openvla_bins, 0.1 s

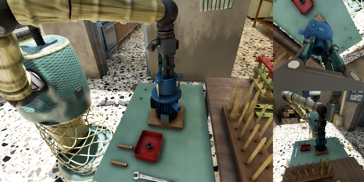R 130 -89 661, 12 81 57, -26 -53 81, 31. Camera 597, -13 -81 -57

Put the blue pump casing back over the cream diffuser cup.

128 130 129 128 128 128 0
